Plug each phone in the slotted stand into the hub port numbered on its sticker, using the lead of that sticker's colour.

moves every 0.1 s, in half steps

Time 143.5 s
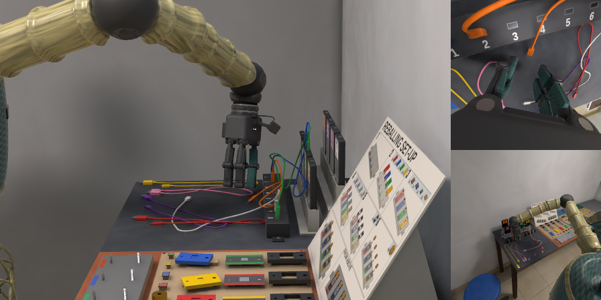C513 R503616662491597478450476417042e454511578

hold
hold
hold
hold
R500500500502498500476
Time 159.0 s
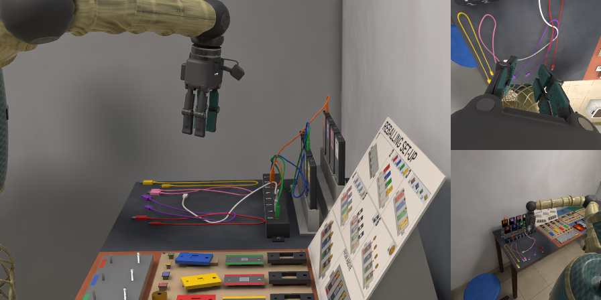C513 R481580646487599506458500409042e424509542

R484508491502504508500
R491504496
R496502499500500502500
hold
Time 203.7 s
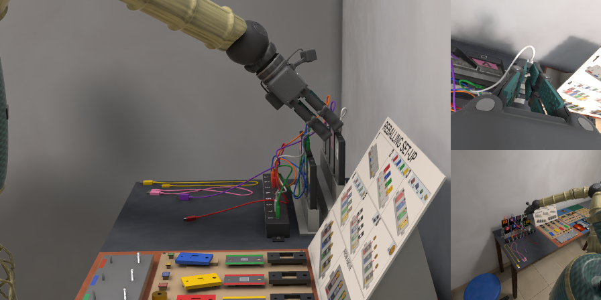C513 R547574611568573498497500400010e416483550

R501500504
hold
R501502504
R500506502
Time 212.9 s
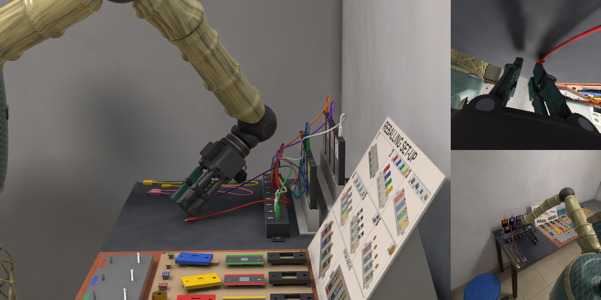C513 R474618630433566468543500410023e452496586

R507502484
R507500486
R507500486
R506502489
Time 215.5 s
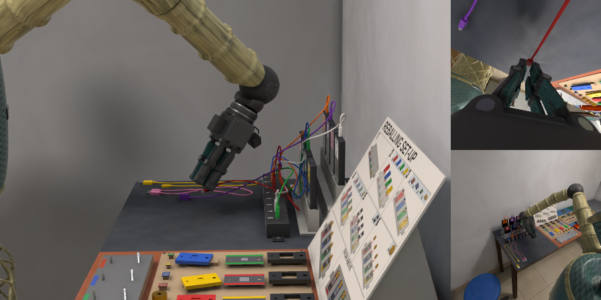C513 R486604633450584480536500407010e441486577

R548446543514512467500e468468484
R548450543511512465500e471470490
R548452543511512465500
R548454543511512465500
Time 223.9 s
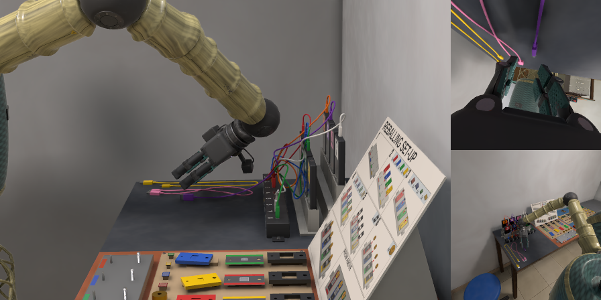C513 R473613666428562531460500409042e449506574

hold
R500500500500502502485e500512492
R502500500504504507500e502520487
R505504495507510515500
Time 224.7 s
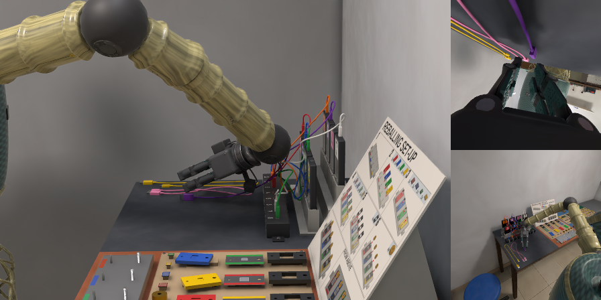C513 R476615664423542548446499416027e450518568

R503518495512514518500
R504518497508510511500
R500518500505504505500
R500512502
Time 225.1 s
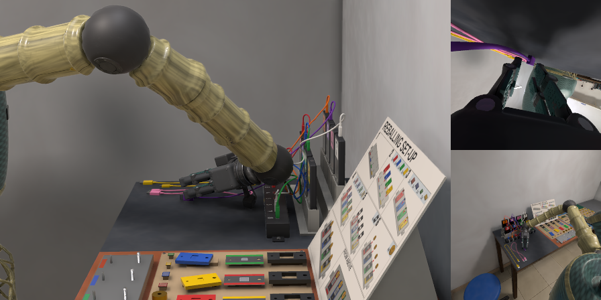C513 R476619663423534555442500419027e451525566

R500506502
hold
R498500500
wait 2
R500498500500502500482
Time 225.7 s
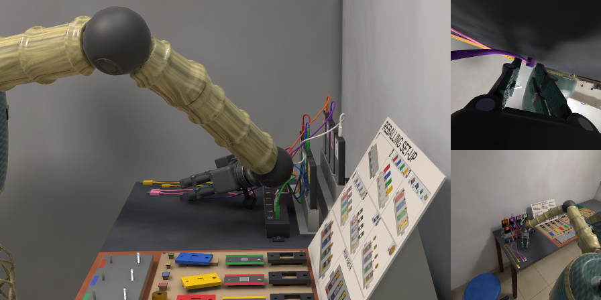C513 R476620663424534555442500419027e451525566

hold
hold
R498500502
hold
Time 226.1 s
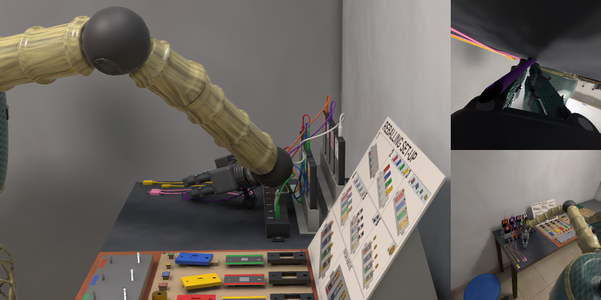C513 R476620663424534555441500419008e451525566

R498500500500500500497
R500500500
hold
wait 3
R500504502
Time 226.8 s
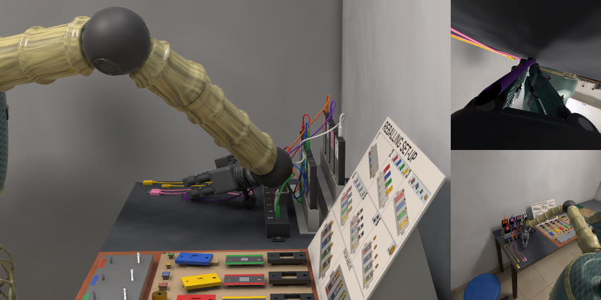C513 R476620663424534556441500419007e451525566

R500506502
R500508502
hold
R500510500
hold
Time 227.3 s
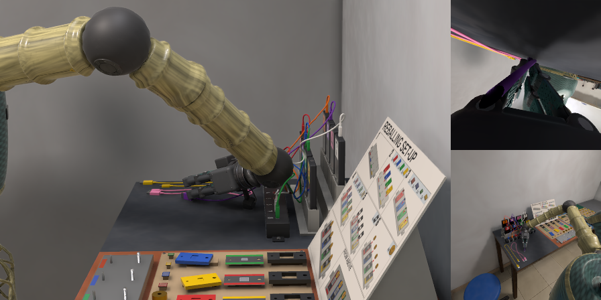C513 R476620663424533556441500419007e451526566

hold
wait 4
R500496500495500495500
R502482498492502491500
R506460489489508484500e467458468
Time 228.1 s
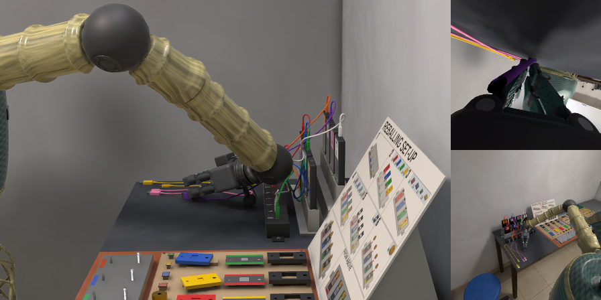C513 R477618663425536555441499419007e450523566

R510446480483514479500e452444455
R517446472481516475500e448440456
R523456471481518475500
R524466468479520478500
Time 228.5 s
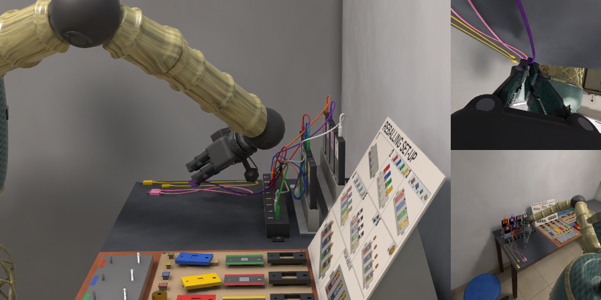C513 R480608657440556557431500427007e439511556

R522470467477520478500
R522472469475520479500
R523476473476520481500
R525482472476520482500
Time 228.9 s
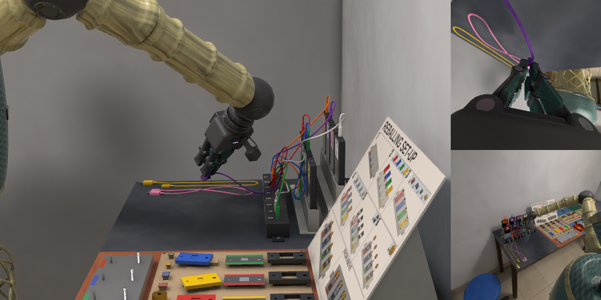C513 R486602650458573554421500439007e429499552

R525486472474520483500
R525490474472520483500
R524492477472520483500e482436530
R524494477472520483500
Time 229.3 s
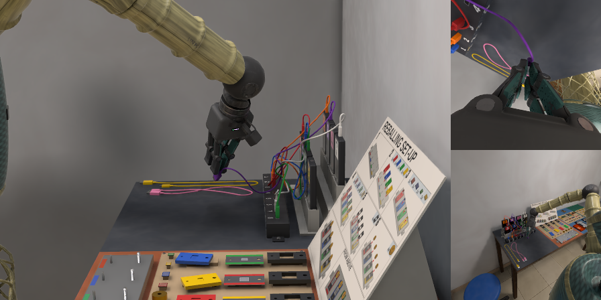C513 R491600644476587543412499452007e424486556

R524496477471520486500
R526498478471520488500
R527500480471520488500
R524502479469520490500e506434587
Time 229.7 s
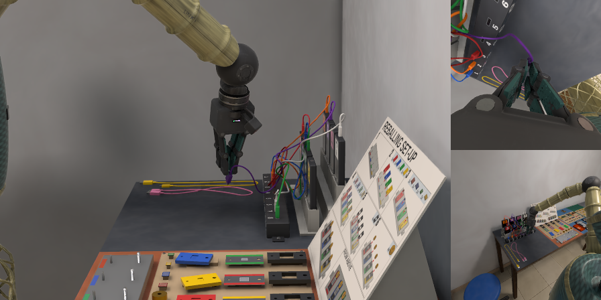C513 R497599638490596526406500466007e423470570

R524504477469520490500e510440596
R526508476470520492500e512446608
R526508476468520492500e516454615
R526510476468520494500e521462620
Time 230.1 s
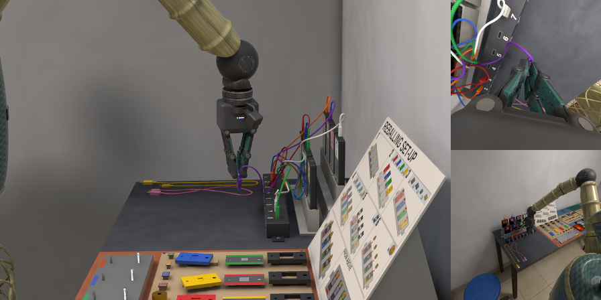C513 R502600633499600504402500481007e425459591

R526510476469520496500e525472623
R530514476467520497500e532488624
R532518477467520497500
R535522483471516498500
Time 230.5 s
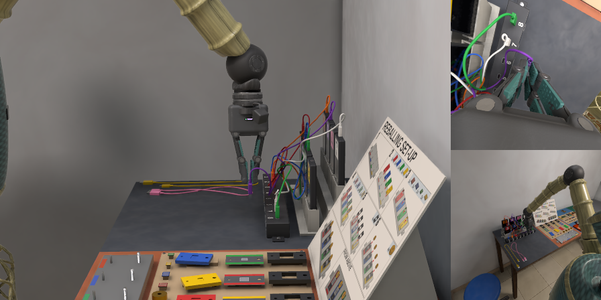C513 R509603627500598481400500497007e432456617

R534522489473512499500
R527524494480508500500
R518522500488502500500
R508514500
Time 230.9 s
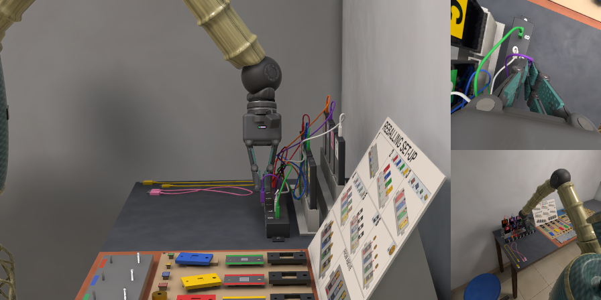C513 R515608625498594467400499503007e439461633

R502508500
hold
hold
hold
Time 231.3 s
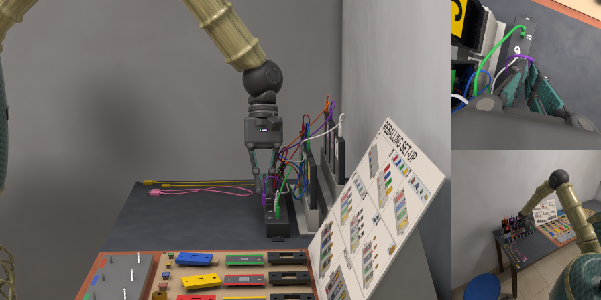C513 R516609625499594467400499503007e440462634

hold
hold
R501496514
R502494530
R510494539e504504518
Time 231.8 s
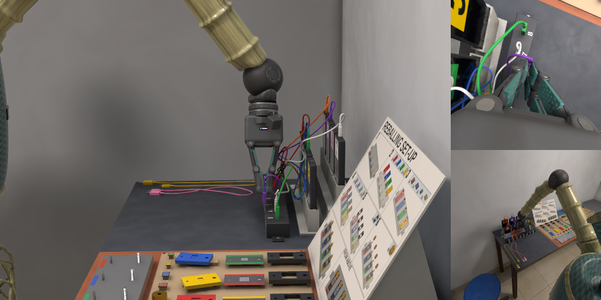C513 R516609628499594467400499503007e440462636

R520496537e509510514
R526500525e512514510
R528502515e513516505
R520502508e511512502
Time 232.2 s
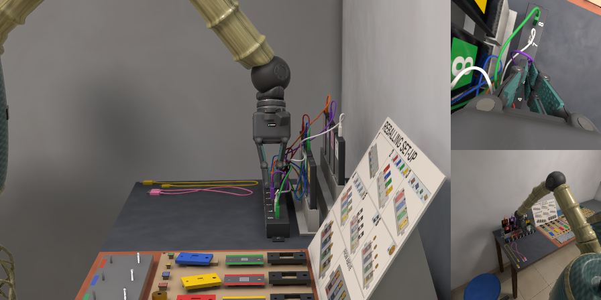C513 R521609634498594466400499503007e442464638

R511502502e506506499
Re504504499
R500500500
hold
hold
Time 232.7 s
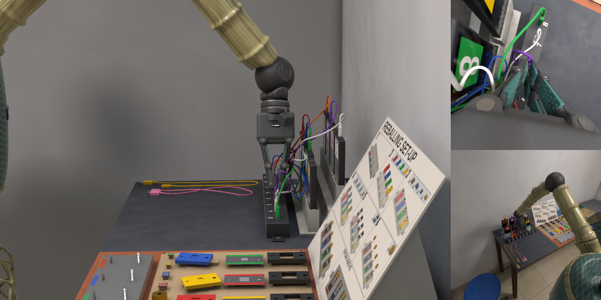C513 R522609634499594467400499502007e443465638

R500502500
R500506500
R500508502
R498508502
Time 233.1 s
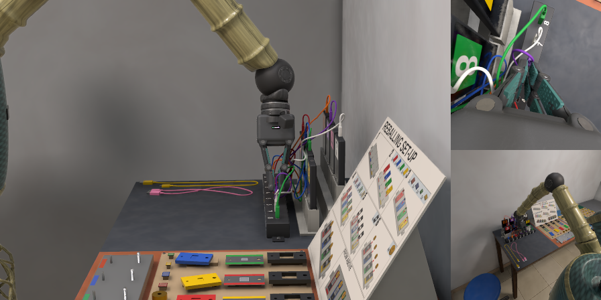C513 R522610634499594467400499502007e444466638

R498508500
R500498500
hold
hold
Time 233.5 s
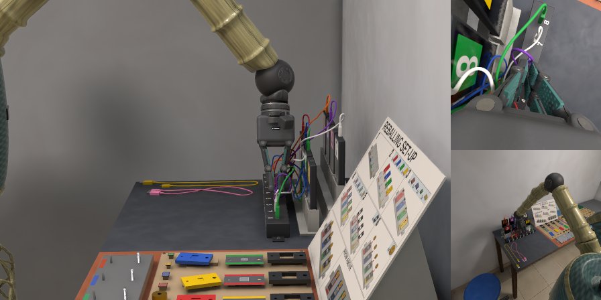C513 R522610634498594467400499503007e444466639

hold
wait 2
R500502500
R500508500
R500516502
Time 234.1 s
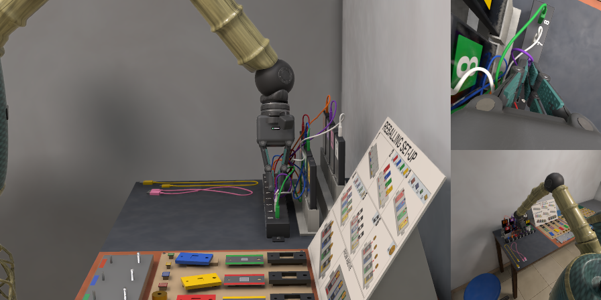C513 R522611634499594467400499503007e444466639

R500522500
R500530500
R500534500
R500534498
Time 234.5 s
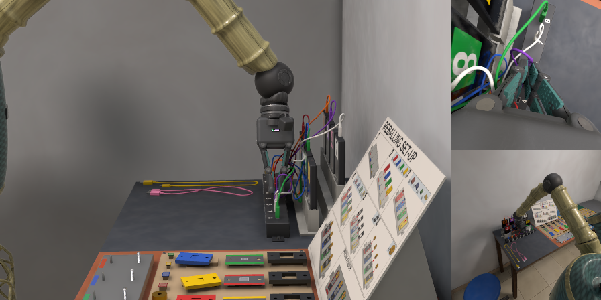C513 R522612635499594465400500502007e445468641

R499528496
R501514494
R501500494
R501496494
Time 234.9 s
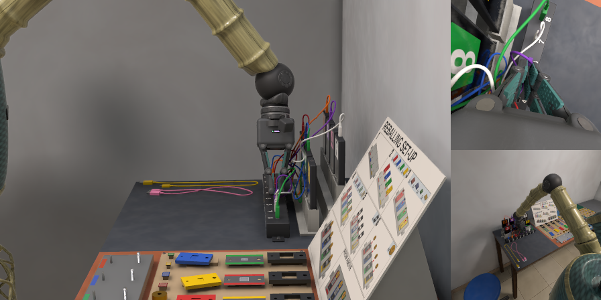C513 R522612635498594466400499502007e445467641

hold
hold
hold
R499496496506500499500e499496474
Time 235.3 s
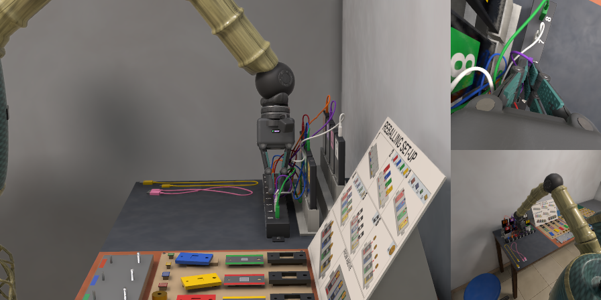C513 R522612635498595467400499503007e444467639

R499496496512500498500e493492448
R497496495516500497500
R497496495514500497500
hold
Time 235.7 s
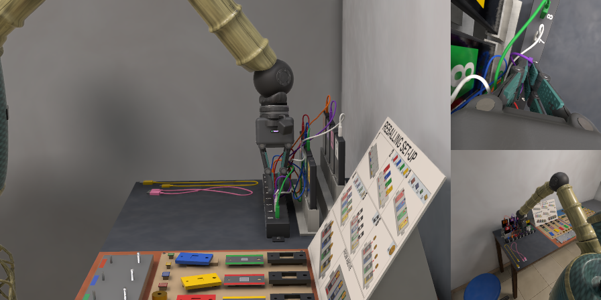C513 R522611634500598478400501503007e443466627

hold
hold
hold
hold
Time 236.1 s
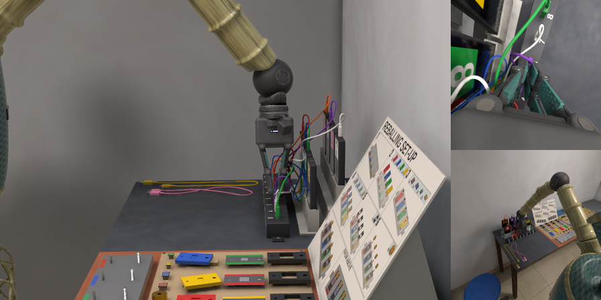C513 R522611634500598478400501502007e443466627

R498500498500500502500
hold
hold
R498504498
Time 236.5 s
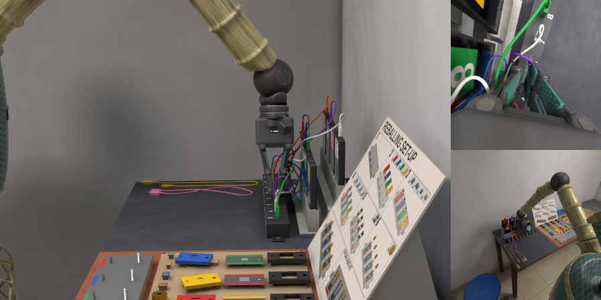C513 R522611634500598478400500502007e443466627

R498510500
R500516500
R500524500
R500530498
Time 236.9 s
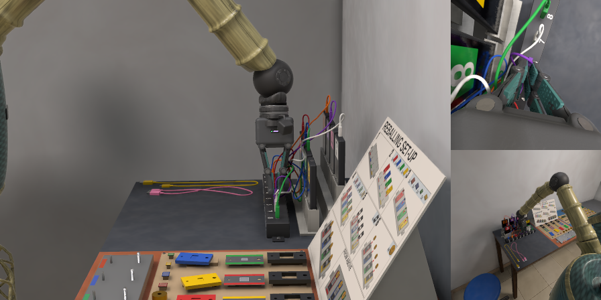C513 R522612634500597477400501502007e443466628

R498536498
hold
R499528496
R499514496
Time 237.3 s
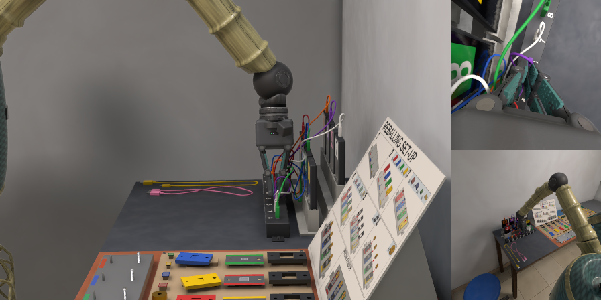C513 R522612634500597476400501502007e444467630

R499502496
R499498496
hold
hold
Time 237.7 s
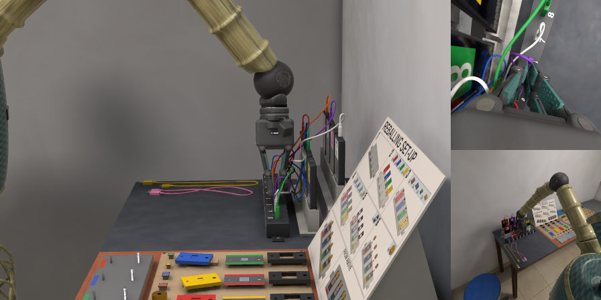C513 R522612634500598478400500502007e443466628

R500498500
hold
hold
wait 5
R500498500500500500511
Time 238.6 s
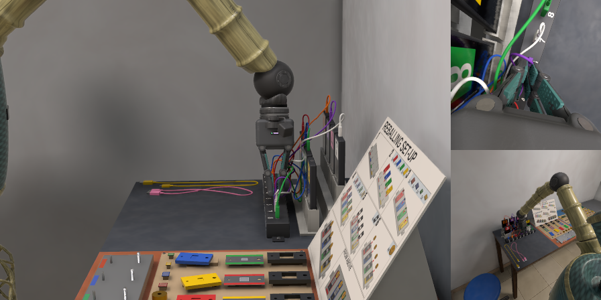C513 R522612634499598479400500502007e443466627

hold
hold
R498500502
hold
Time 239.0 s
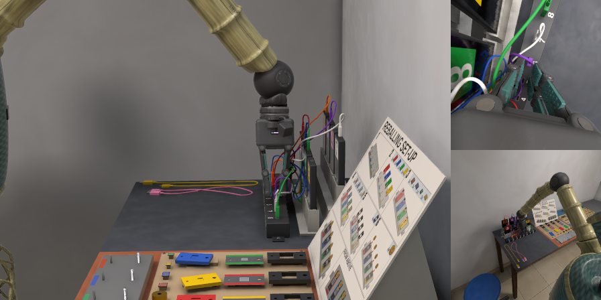C513 R522612634500598479400500502018e443466627

hold
R500498500
R496486503
R491468508
R473444518504494499500
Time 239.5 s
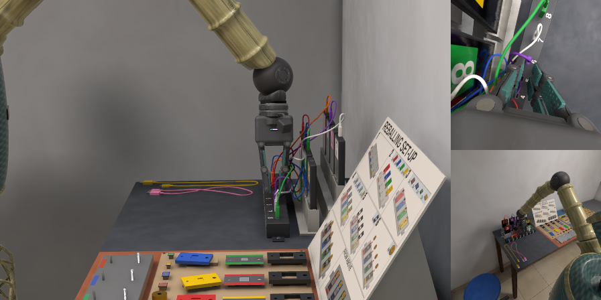C513 R521609635500598479400500502018e441464627

R450432527508488500500e444444467
R431444531515480501500e441450441
R423468534521474502500e447464423
R428486539523470503500e460482414
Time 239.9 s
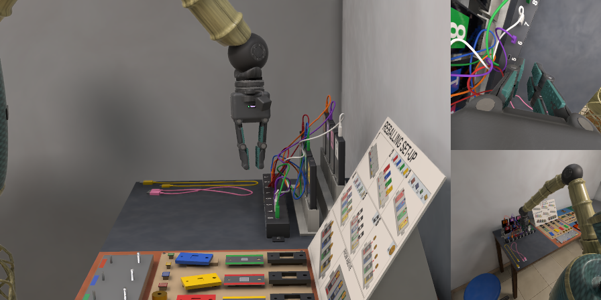C513 R508598641502599489401501488018e429453617

R433496542524470505500e474500411
R436504544522470508500e486514413
R438508545522468510500e495524415
R442510547523468512500e502534418
